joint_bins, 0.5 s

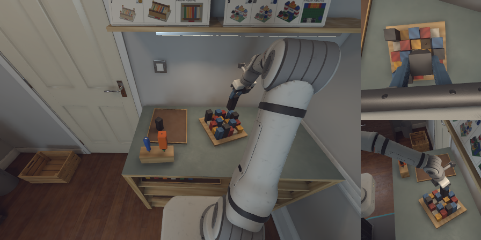R joints 19 27 91 15 49 -47, 657 -158 280, 30 10 -95, 33 -94 0, 36. Torso joints 583. Base. Camera 4 151 755, 69 1 -72, 1 -100 0

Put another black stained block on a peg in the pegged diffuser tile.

133 132 131 131 122 119 65 128 128 128 128
